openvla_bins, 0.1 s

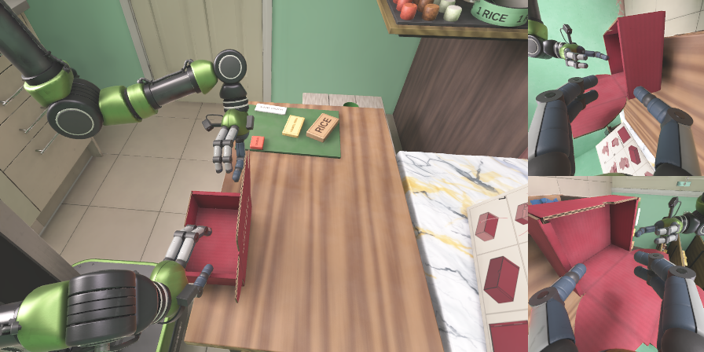R -116 138 588, 31 -37 87, -8 -93 -36, 68, tips 0 -52 146, 12 33 147, -12 33 146. L -76 -12 701, -9 96 -27, 30 29 91, 50, tips 0 34 146, 12 -33 147, -12 -33 147. Base. Camera 663, -1 -66 -75

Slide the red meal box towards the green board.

128 128 128 128 128 128 122 128 131 128 128 128 128 128 128 128 130 126 130 128 129 130 103 128 128 128 128 128 128 128 128 128 128 128 128
